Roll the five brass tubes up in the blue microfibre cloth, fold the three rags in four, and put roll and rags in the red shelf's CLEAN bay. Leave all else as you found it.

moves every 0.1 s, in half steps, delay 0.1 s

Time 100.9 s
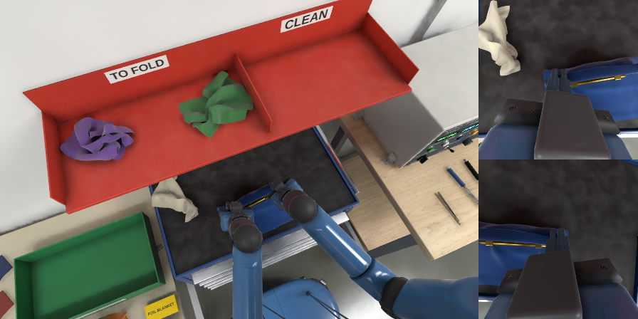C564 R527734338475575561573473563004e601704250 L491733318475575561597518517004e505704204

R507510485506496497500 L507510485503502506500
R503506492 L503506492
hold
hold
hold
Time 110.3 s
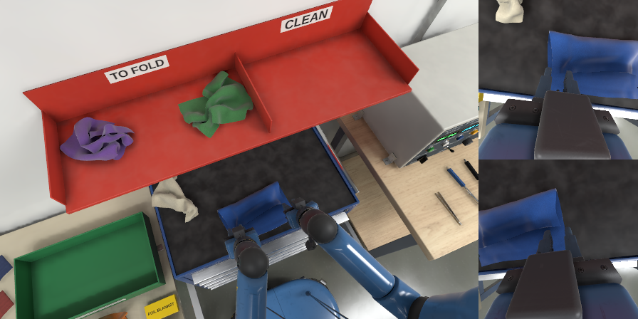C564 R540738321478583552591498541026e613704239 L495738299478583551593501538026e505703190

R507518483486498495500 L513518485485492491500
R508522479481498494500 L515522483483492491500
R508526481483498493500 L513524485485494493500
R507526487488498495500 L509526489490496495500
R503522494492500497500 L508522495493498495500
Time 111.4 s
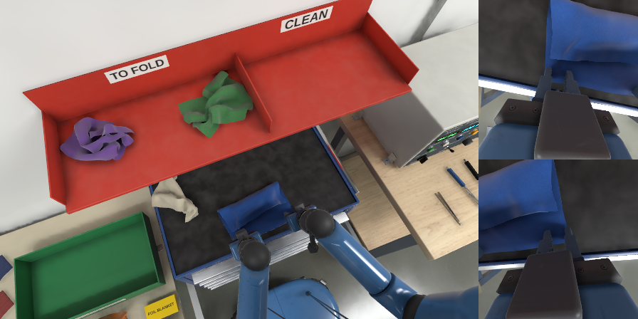C564 R543747316482591537590500543026e611704240 L499747295482591536590500544026e504703194

R500502500 L500502500
R500506502
R498508502 L500502500
R498508502
L498502502
hold
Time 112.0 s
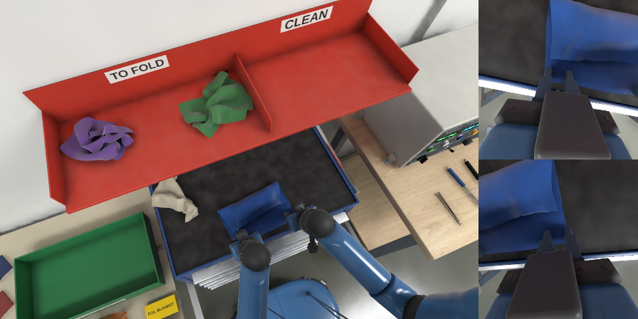C564 R543747316482591537590500543026e611704241 L499747294482591537590500544026e504703194

hold
R498508502498500500497 L500502502500500500497
L500504504
R496508500 L502504504
R494508499 L504504504498500500497
R494508499500500500497 L505504506
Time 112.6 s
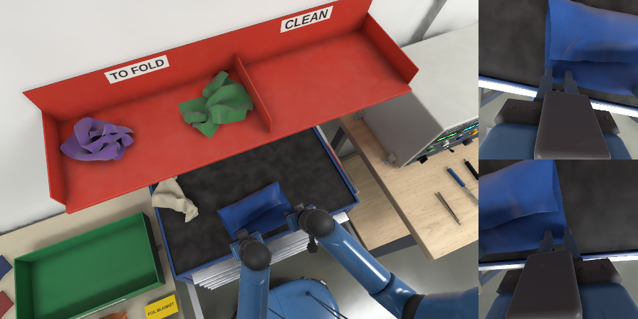C564 R542747316482591537590500543023e611704241 L500747295482591537590500544021e504703194

R494508499 L505504506500500500497
R494508499500500500497 L504506504
R494510499 L506506503500500500497
R494510499498500498497 L506506503
L502506504500500498497
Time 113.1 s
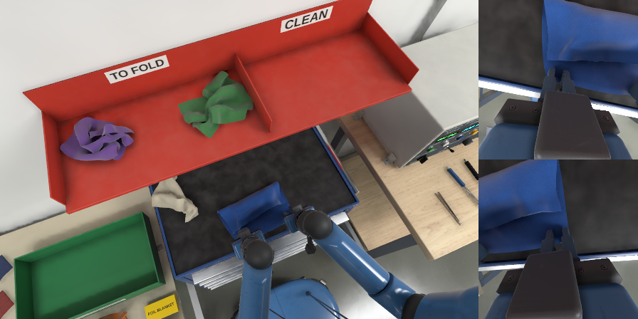C564 R541747315482591537590500543015e610704241 L501747296481591537590501544015e504704196

R498510502498500500497
L500506502498500500497
R498510502500500500497
L498506502500500500497
R500510502498500500497
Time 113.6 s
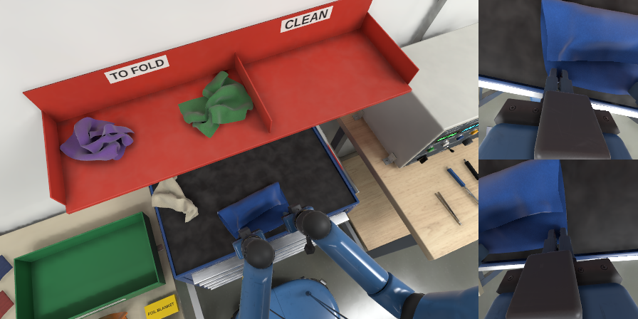C564 R540747315482591537590500543010e610704242 L502747296482591536590500544004e504704196

hold
hold
R498498502500500498497 L498494502498500498497
R498486504 L496480504
R495474510 L495472510
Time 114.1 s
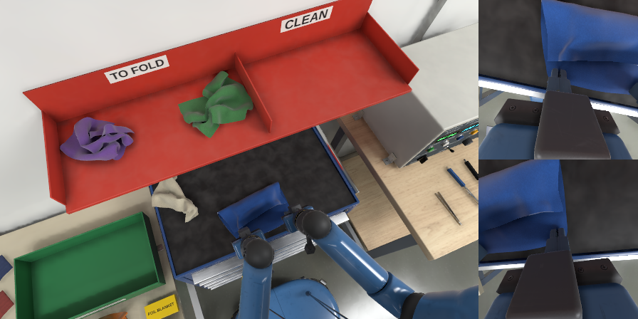C564 R540746315483591537590500543003e610704242 L501746296482592536590500544003e504704196

R493468515 L493468513500498500500
R494468519498500498497 L491468517
R492468523498498498500 L492470519498498500500
R488470525 L490472523
R488474527500498498500 L488474527498498498500
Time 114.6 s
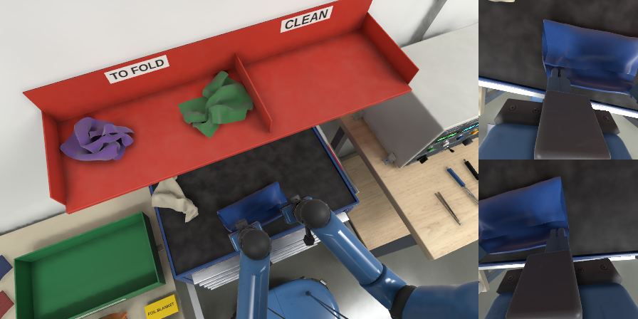C564 R538738320483592536590500544003e605704246 L499738300482592535589500545003e505704202

R489478531498498498500 L487478529498498498500
R487482533 L487482529498498500500
R485484533498498500500 L487486531498498500500
R485486531 L487488531498498500500
R488488527 L488490525
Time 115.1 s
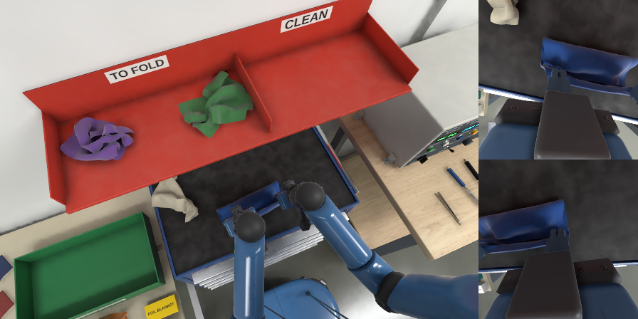C564 R534732329483593533589500545003e597703254 L495732309483593533588500547003e505704213

R492492521500498498500 L492492519500498500500
R495496510
R498498502500500500500 L498498502
L500498498500500500500
hold
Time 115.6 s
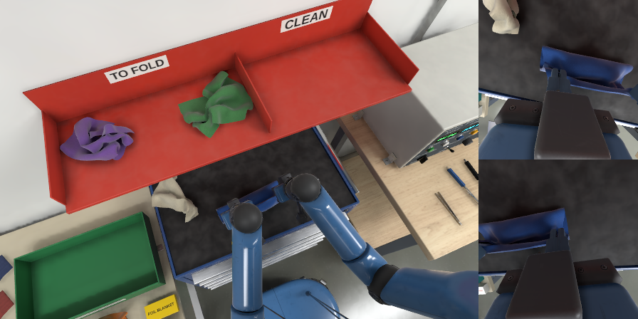C564 R533731333484593533589499546003e594703258 L494731312482593533588500548003e505703218

hold
R500496502 L498496502
R498490504 L499492506
R497486506 L499488508
R497484508 L497484508
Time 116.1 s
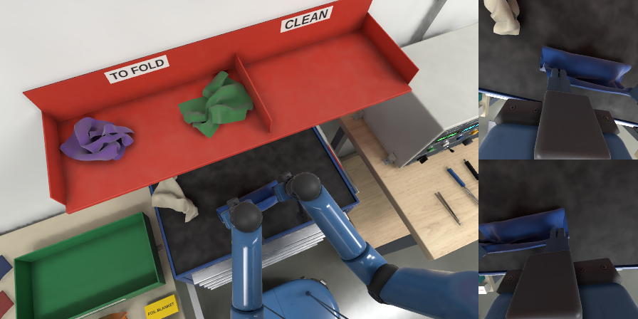C564 R532730333483593533589500546003e593702259 L494730313482593532588500548003e505703219

R497482510 L497482508
R497482508500500502500 L497484508
R499484506 L497486508
R498488504 L499490506
R498494502
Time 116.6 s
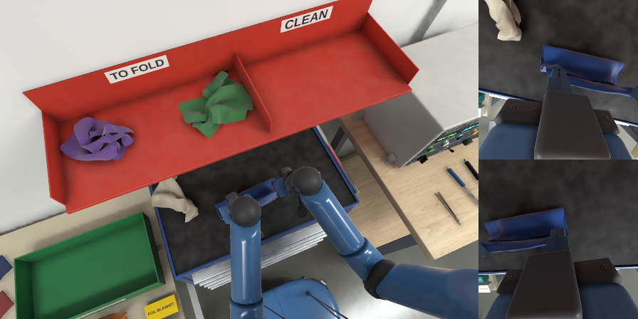C564 R532725336483593533589500546003e591702261 L493726315482593533588500548003e505702223

L500498500
hold
hold
hold
hold
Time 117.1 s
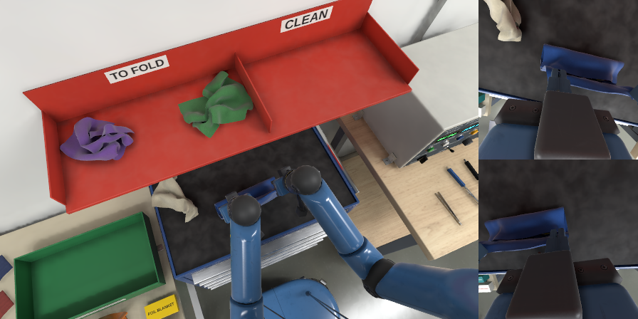C564 R531725336483593533589500546003e591702262 L493725316482593532588500548003e505702223

hold
hold
hold
hold
hold
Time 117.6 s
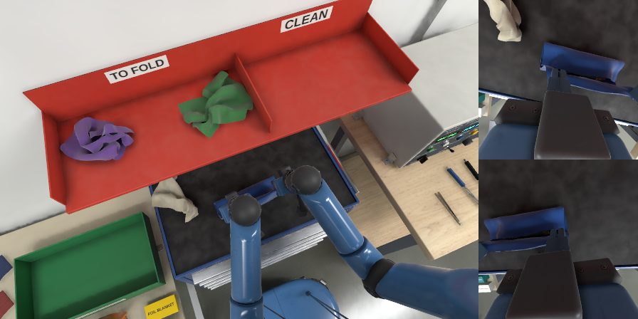C564 R531725336483593533589500546003e591702262 L493725316482593532588500548003e505702223

hold
hold
hold
hold
hold
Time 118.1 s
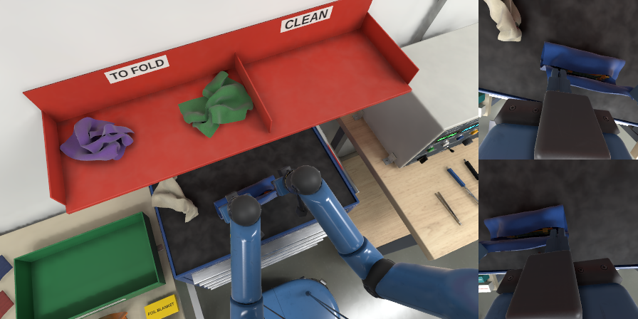C564 R531725336483593533589500546003e591702262 L493725316482593532588500548003e505702223

hold
hold
hold
hold
hold
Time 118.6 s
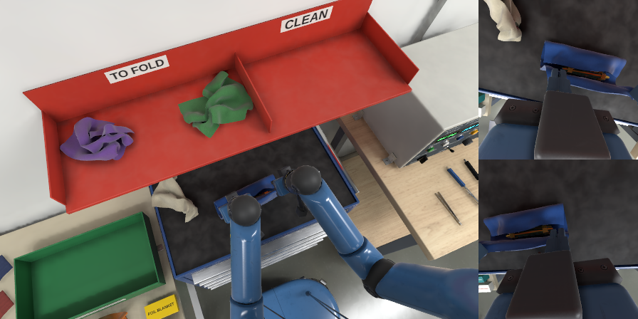C564 R531725336483593533589500546003e591702262 L493725316482593532588500548003e505702223

hold
hold
hold
hold
hold
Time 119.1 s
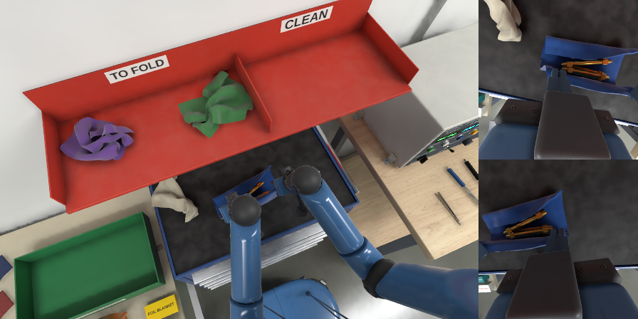C564 R531725336483593533589500546003e591702262 L493725316482593532588500548003e505702223

hold
hold
hold
hold
hold
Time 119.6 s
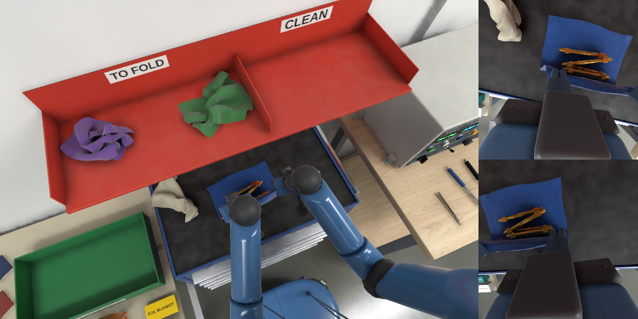C564 R531725336483593533589500546003e591702262 L493725316482593532588500548003e505702223

hold
hold
hold
hold
hold
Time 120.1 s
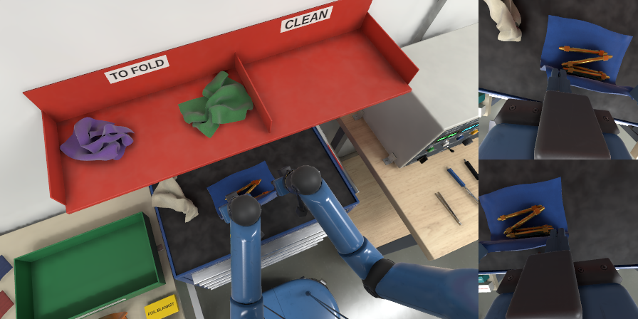C564 R531725336483593533589500546003e591702262 L493725316482593532588500548003e505702223

hold
hold
hold
hold
hold
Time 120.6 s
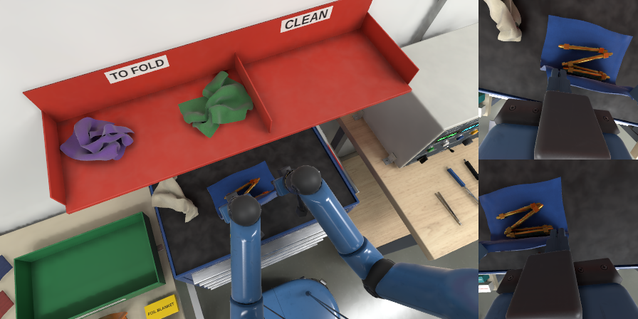C564 R531725336483593533589500546003e591702262 L493725316482593532588500548003e505702223

hold
hold
hold
hold
hold
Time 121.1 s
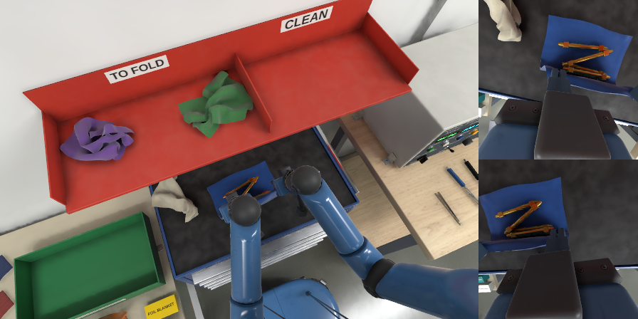C564 R531725336483593533589500546003e591702262 L493725316482593532588500548003e505702223

hold
hold
hold
hold
hold
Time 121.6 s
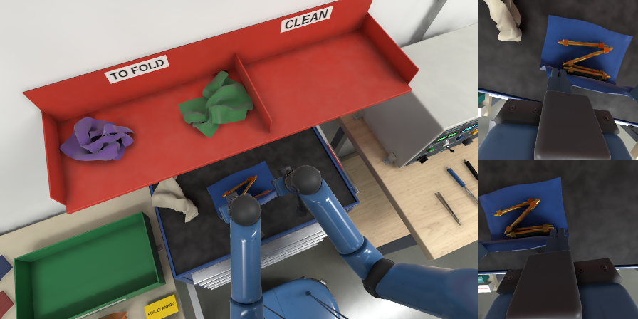C564 R531725336483593533589500546003e591702262 L493725316482593532588500548003e505702223

hold
hold
hold
hold
hold
